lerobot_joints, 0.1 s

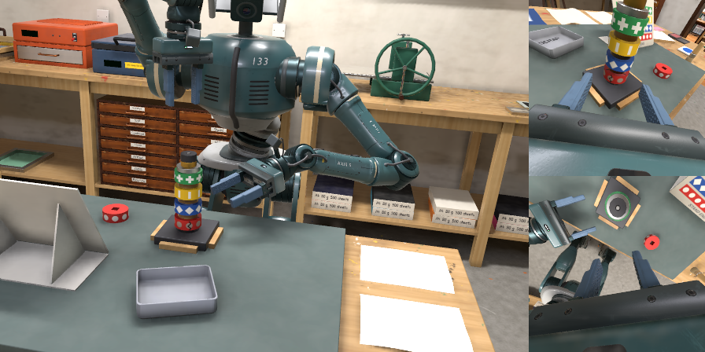R joints 141 7 -127 75 -35 84 4, 466 -35 304, 0 0 -100, 69 -72 0, 46. L joints 24 47 -46 129 23 -32 -152, 459 61 101, 69 -67 -26, -70 -71 -1, 72. Torso joints 358. Base. Camera 1483 294 546, -93 -14 -35, -17 98 6
{"right_j1.pos": 140.6, "right_j2.pos": 6.9, "right_j3.pos": -126.7, "right_j4.pos": 75.0, "right_j5.pos": -34.6, "right_j6.pos": 84.5, "right_j7.pos": 4.1, "right_grip.pos": 42, "left_j1.pos": 23.8, "left_j2.pos": 47.4, "left_j3.pos": -45.6, "left_j4.pos": 128.6, "left_j5.pos": 22.8, "left_j6.pos": -31.9, "left_j7.pos": -151.7, "left_grip.pos": 65, "t1.pos": 357.7, "forward.pos": 0.0, "left.pos": 0.0, "turn_left.pos": 0.0}

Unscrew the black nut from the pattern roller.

{"right_j1.pos": 138.3, "right_j2.pos": 5.3, "right_j3.pos": -126.6, "right_j4.pos": 72.5, "right_j5.pos": -35.6, "right_j6.pos": 84.2, "right_j7.pos": 31.5, "right_grip.pos": 42, "left_j1.pos": 23.8, "left_j2.pos": 47.4, "left_j3.pos": -45.6, "left_j4.pos": 128.6, "left_j5.pos": 22.8, "left_j6.pos": -31.9, "left_j7.pos": -151.7, "left_grip.pos": 65, "t1.pos": 358.1, "forward.pos": 0.0, "left.pos": -0.2, "turn_left.pos": 0.0}
